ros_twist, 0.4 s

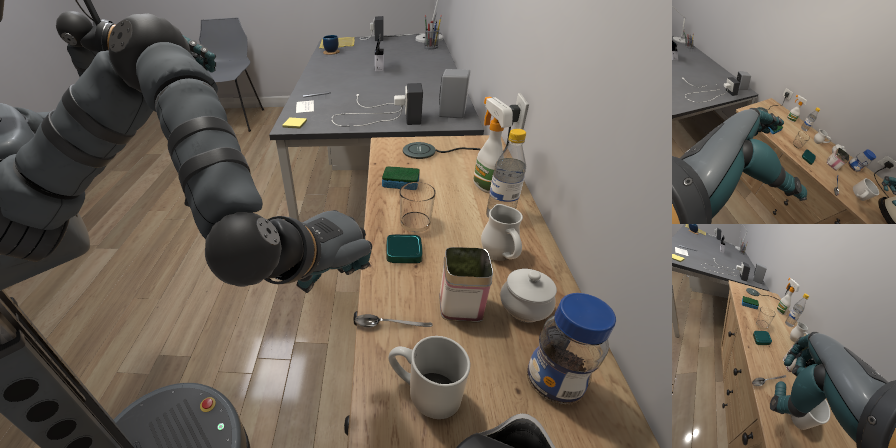R 359 -425 214, 18 24 -95, 97 11 21, 16, tips 17 23 106, 18 65 108, 6 43 74, -10 40 65, -22 39 59. L 401 63 382, 16 -86 -49, -99 -15 -6, 96, tips 15 12 123, 21 -106 124, 4 -106 125, -13 -107 122, -28 -104 102. Camera 137 -755 590, 47 64 -61, 77 -63 -7

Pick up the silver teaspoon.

right_twist: {linear: {x: 0.158, y: -0.019, z: -0.083}, angular: {x: -0.62, y: 0.07, z: 0.99}}
right_gripper: {position: 0.009}
right_thumb: {thumb_x: 0.003, thumb_y: 0.009, thumb_z: -0.001}
right_index: {index_x: 0.001, index_y: -0.008, index_z: -0.003}
right_middle: {middle_x: 0.003, middle_y: -0.001, middle_z: -0.002}
right_ring: {ring_x: -0.002, ring_y: 0.000, ring_z: 0.000}
right_little: {little_x: 0.001, little_y: -0.003, little_z: 0.000}
left_twist: {linear: {x: 0.000, y: 0.000, z: 0.000}, angular: {x: 0.00, y: 0.00, z: 0.00}}
left_gripper: {position: 0.096}
left_thumb: {thumb_x: 0.000, thumb_y: 0.000, thumb_z: 0.000}
left_index: {index_x: 0.000, index_y: 0.000, index_z: 0.000}
left_middle: {middle_x: 0.000, middle_y: 0.000, middle_z: 0.000}
left_ring: {ring_x: 0.000, ring_y: 0.000, ring_z: 0.000}
left_little: {little_x: 0.000, little_y: 0.000, little_z: 0.000}
